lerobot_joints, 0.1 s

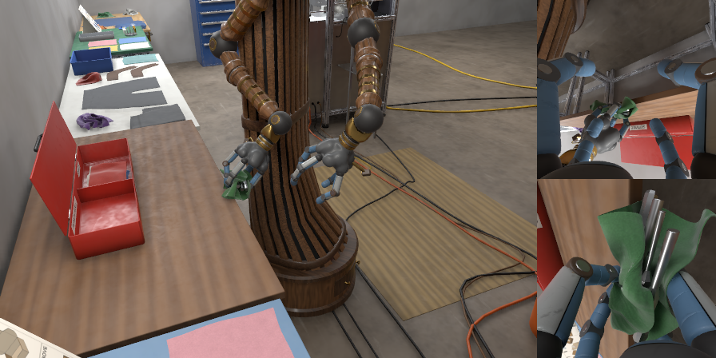R joints 11 -52 16 116 -28 -83 -17, -53 -505 862, -46 -51 -73, 87 -10 -48, 10, tips 0 -17 175, 14 3 174, 0 13 172, -14 -3 173. L joints -56 51 -38 27 65 -79 -149, 241 -475 932, -56 -12 -82, 71 -57 -40, 119, tips 0 70 179, 70 0 179, 0 -69 179, -69 0 179. Torso joints 601. Base. Camera 654 -1505 1599, -42 75 -51, 88 47 -3
{"right_j1.pos": 10.6, "right_j2.pos": -52.1, "right_j3.pos": 15.6, "right_j4.pos": 116.5, "right_j5.pos": -28.4, "right_j6.pos": -83.0, "right_j7.pos": -16.8, "right_grip.pos": 5, "right_thumb_x.pos": 0.0, "right_thumb_y.pos": -16.6, "right_thumb_z.pos": 174.6, "right_index_x.pos": 14.4, "right_index_y.pos": 3.3, "right_index_z.pos": 173.6, "right_middle_x.pos": 0.5, "right_middle_y.pos": 13.2, "right_middle_z.pos": 172.2, "right_ring_x.pos": -13.6, "right_ring_y.pos": -2.5, "right_ring_z.pos": 173.2, "left_j1.pos": -55.9, "left_j2.pos": 50.7, "left_j3.pos": -38.2, "left_j4.pos": 26.6, "left_j5.pos": 65.4, "left_j6.pos": -78.9, "left_j7.pos": -149.4, "left_grip.pos": 61, "left_thumb_x.pos": 0.0, "left_thumb_y.pos": 69.6, "left_thumb_z.pos": 178.7, "left_index_x.pos": 69.6, "left_index_y.pos": 0.1, "left_index_z.pos": 178.5, "left_middle_x.pos": 0.0, "left_middle_y.pos": -69.4, "left_middle_z.pos": 178.6, "left_ring_x.pos": -69.2, "left_ring_y.pos": 0.0, "left_ring_z.pos": 178.6, "t1.pos": 601.0, "forward.pos": 0.0, "left.pos": 0.0, "turn_left.pos": 0.0}

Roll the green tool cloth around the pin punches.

{"right_j1.pos": 10.6, "right_j2.pos": -52.2, "right_j3.pos": 15.8, "right_j4.pos": 116.7, "right_j5.pos": -27.9, "right_j6.pos": -83.0, "right_j7.pos": -17.1, "right_grip.pos": 0, "right_thumb_x.pos": 0.0, "right_thumb_y.pos": -5.8, "right_thumb_z.pos": 168.2, "right_index_x.pos": -3.3, "right_index_y.pos": 0.3, "right_index_z.pos": 162.5, "right_middle_x.pos": 0.4, "right_middle_y.pos": -2.0, "right_middle_z.pos": 162.9, "right_ring_x.pos": 3.3, "right_ring_y.pos": 0.4, "right_ring_z.pos": 162.9, "left_j1.pos": -55.9, "left_j2.pos": 50.7, "left_j3.pos": -38.2, "left_j4.pos": 26.6, "left_j5.pos": 65.4, "left_j6.pos": -78.9, "left_j7.pos": -149.4, "left_grip.pos": 61, "left_thumb_x.pos": 0.0, "left_thumb_y.pos": 69.2, "left_thumb_z.pos": 178.8, "left_index_x.pos": 69.2, "left_index_y.pos": 0.1, "left_index_z.pos": 178.6, "left_middle_x.pos": 0.0, "left_middle_y.pos": -69.8, "left_middle_z.pos": 178.6, "left_ring_x.pos": -68.9, "left_ring_y.pos": 0.0, "left_ring_z.pos": 178.6, "t1.pos": 601.1, "forward.pos": -0.1, "left.pos": -0.1, "turn_left.pos": 0.0}
